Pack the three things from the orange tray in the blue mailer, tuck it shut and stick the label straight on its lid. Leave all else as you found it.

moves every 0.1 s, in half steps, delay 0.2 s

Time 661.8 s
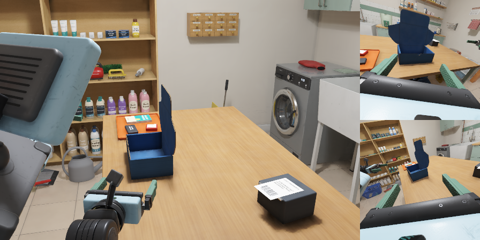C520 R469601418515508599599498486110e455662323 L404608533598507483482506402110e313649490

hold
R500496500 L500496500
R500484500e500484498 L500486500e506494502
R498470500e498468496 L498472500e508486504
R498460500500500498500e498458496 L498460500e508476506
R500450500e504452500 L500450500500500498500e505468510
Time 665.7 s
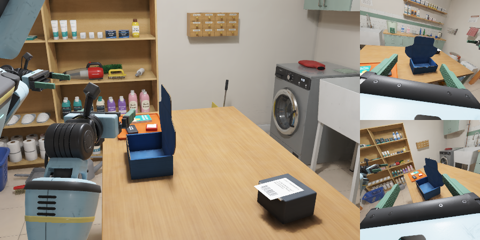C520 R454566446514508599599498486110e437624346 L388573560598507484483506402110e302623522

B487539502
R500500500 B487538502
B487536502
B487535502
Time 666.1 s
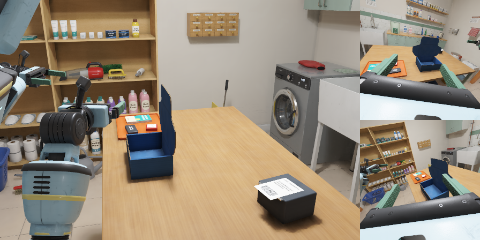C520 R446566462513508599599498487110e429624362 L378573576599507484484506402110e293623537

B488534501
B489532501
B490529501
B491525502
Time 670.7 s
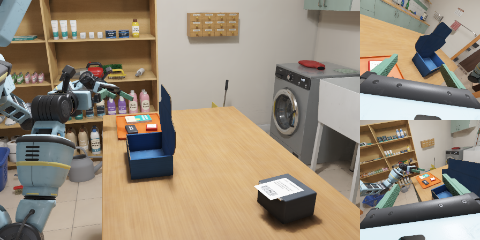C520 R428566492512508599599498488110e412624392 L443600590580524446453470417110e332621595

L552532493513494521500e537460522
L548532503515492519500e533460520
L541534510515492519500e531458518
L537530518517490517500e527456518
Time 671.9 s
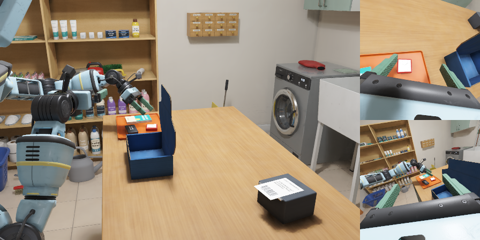C520 R428566492512508599599498488110e413624392 L465619604571567479483487402110e351595606

L490508564512480509500e497466510
L486510563510480509500e495470510
L485504559506482508500e496472508
L481506559506482508500e494474508
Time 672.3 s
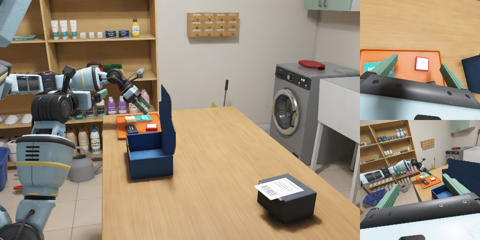C520 R428566492512508599599498488110e413624392 L463621618568573495498494400110e351588608

L481502555506482506500e492476506
L479502551504482504500e492480506
L479500547502484504500e492482506
L479504543502486504500e494486506
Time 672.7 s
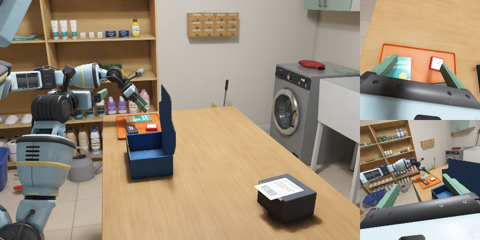C520 R428566492512508599599498488110e413624392 L458622631564577506512498401110e349582609

L482502537502488504500e494486504
L484498531502488502500e494486504
L487500525500490502500
L489502521500492502500
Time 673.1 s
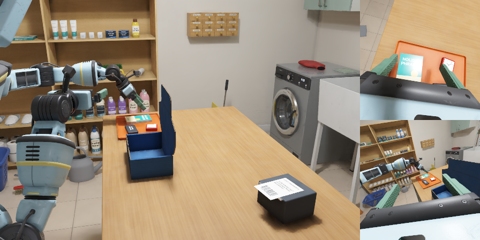C520 R428566492512508599599498488110e413624392 L454622640560578514524500403110e347578611

L493500516
L495500510500498500500
hold
hold
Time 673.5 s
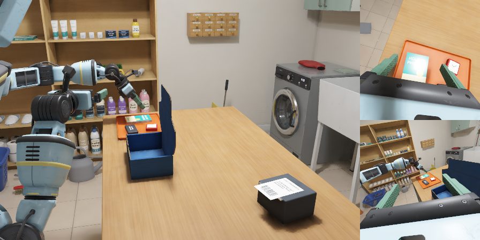C520 R428566492512508599599498488110e413624392 L452623644559579516527500404110e347578611

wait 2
L506520500500500500487
L514542503
L520558505
L522558505502500500500
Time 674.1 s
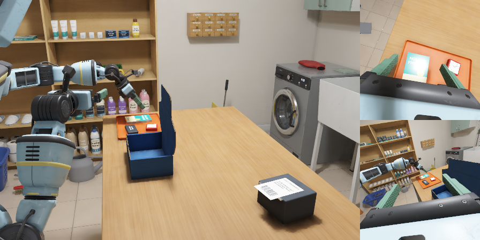C520 R428566492512508599599498488110e413624392 L452624644559579517527500404103e347578611

L516552505
L510540503
L504532502500498500500
L502526500
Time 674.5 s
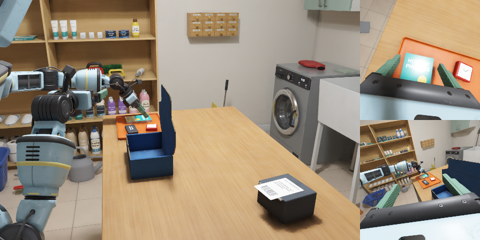C520 R428566492512508599599498488110e413624392 L456637645559579517527500404097e354584608

L500516500
hold
L500504500
L500504500498500502460
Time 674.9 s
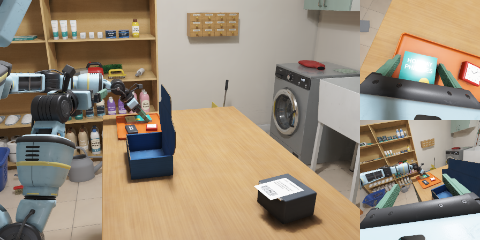C520 R428566492512508599599498488110e413624392 L457641645559579518528501404097e354585607

L500504500498500500460
L500504498498500500460
L500504496498500500490
L500504496498500500490
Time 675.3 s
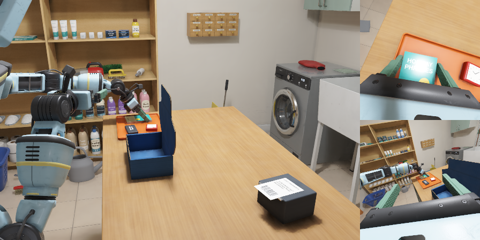C520 R428566492512508599599498488110e413624392 L457641646559579518528501404085e354585607

L500504498498502502490
hold
hold
hold
hold
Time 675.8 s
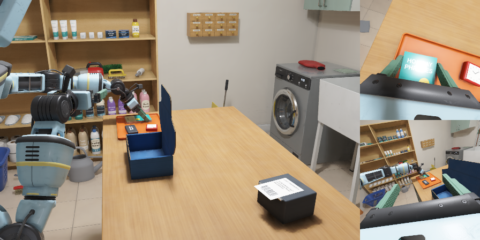C520 R428566492512508599599498488110e413624392 L457641646559579518528501404084e354585607

L502478498e498484502
L502448496
L502416496
L501406490500500500500
L502416474
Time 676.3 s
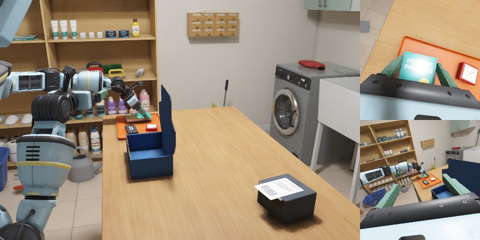C520 R429566492512508599599498488110e413624392 L457636645559579517528500404084e354583608

L507438450500502500500
L512466425
L514484405500504500500
L514498393
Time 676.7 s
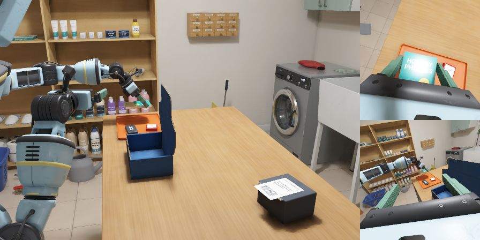C520 R428566492512508599599498488110e413624392 L458619639559579517527500404084e352577609

L514502391500504500500
L516504391500504500500e520500493
L516504393500504502500e525498491
L516502391500504500500
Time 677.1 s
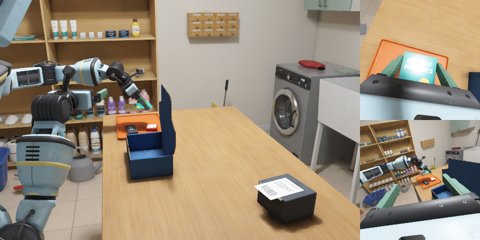C520 R428566492512508599599498488110e413624392 L461617617560579516525500403084e352577609

L514504391500504500500
L516504391500504500500
L518504391
L520504391500502502500
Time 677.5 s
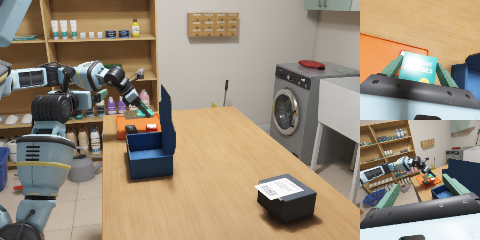C520 R428566492512508599599498488110e413624392 L465618594560579514522501402084e359578607

L522502393e560506465
L522502393e562504460
L522502393e563506454
L522502393e563508448
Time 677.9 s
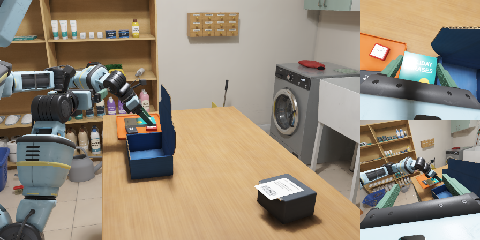C520 R428566492512508599599498488110e413624392 L470619571560579513521501402084e371580601

L522504393e563508444
L522502395e562506439
L522502401e556504437
L517500423
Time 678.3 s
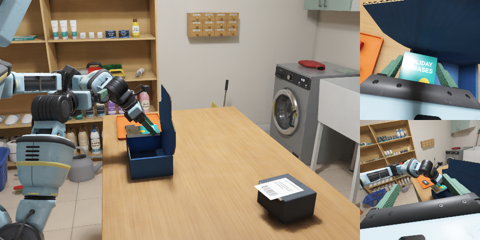C520 R428567492512508599599498488110e413624392 L475620547560579513520501402084e385582589

L511502447
L504502474
L500500492
hold
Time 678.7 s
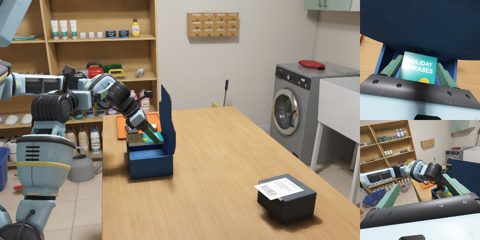C520 R428566492512508599599498488110e413624392 L479620530560579513520501402084e394583578

hold
L508516504
L514534507
L512548507
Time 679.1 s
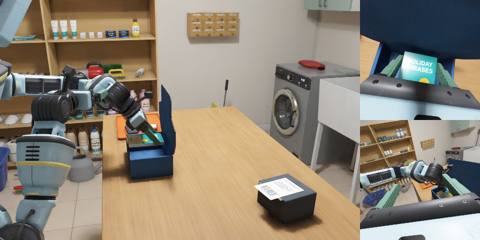C520 R428566492512508599599498488110e413624392 L480622530560579513520501402084e395583577

L508552504
L504554502
L500552502
L500544500
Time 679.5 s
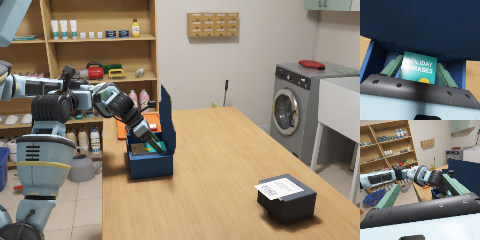C520 R428566492512508599599498488110e413624392 L482631531560579513520501402084e394587576

L500536500
L500526500
L498518500
hold
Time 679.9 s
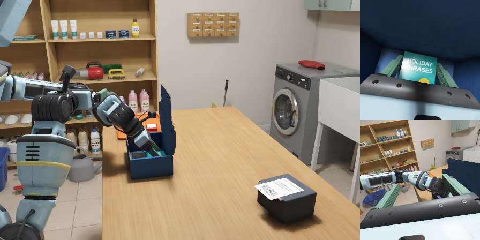C520 R428566492512508599599498488110e413624392 L482640531560579513520501402084e393592575

L500502498
hold
hold
L500500500500498500514
hold
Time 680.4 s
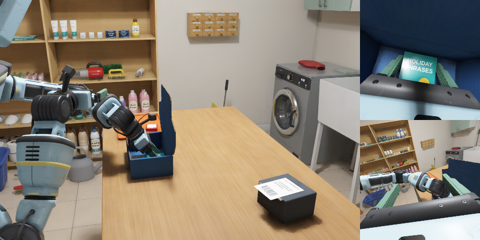C520 R428566492512508599599498488110e413624392 L482642531560579513520501402084e393593575

L500500500500500500500
hold
R500504498500500500460 L500496500
R507520490506498504460 L498478500
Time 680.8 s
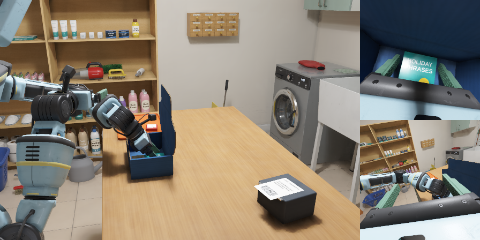C520 R428566492512508599599498488110e413624392 L482642531560579513521501402098e393593575

R515536481511498511460 L496452500e503472510
R519546475515496513468 L494426500e505458512
R518544473517496513500 L492410502500500500511
R515532477515498511500 L489418513
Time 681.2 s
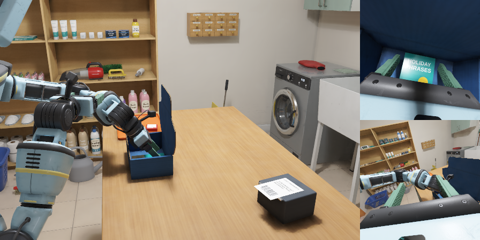C520 R430571490511504599599503489073e408628389 L481637531560579513521500402098e393591576

R511520483514500507500 L486440531
R513516483518500507500 L481464557
R515516479521500509500 L477480577
R515512479520502509500 L473490591
